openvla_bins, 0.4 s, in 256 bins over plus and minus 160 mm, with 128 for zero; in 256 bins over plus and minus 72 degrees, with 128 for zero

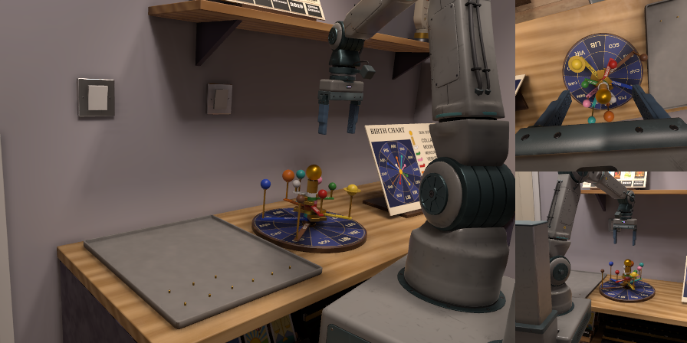R 201 -107 1101, -6 97 22, -83 7 -56, 90. Base. Camera 423, 6 -97 -22

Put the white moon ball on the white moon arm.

done
